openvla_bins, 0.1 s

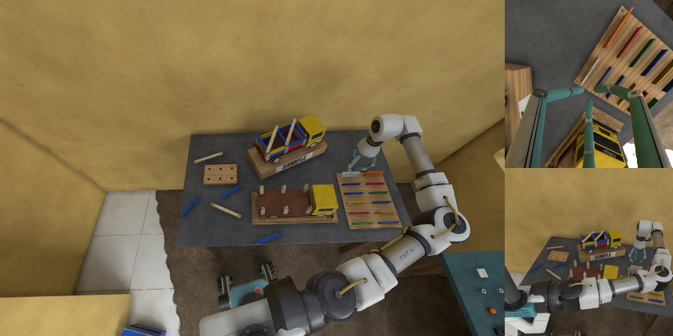R 475 -1 1018, 0 51 86, 9 86 -51, 23, tips 0 -18 200, 15 9 200, -15 9 199. Base. Camera 1812, -1 -50 -87

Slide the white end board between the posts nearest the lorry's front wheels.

131 132 137 127 129 129 33 128 128 128 128 128 128 128 128 128 128 128 128
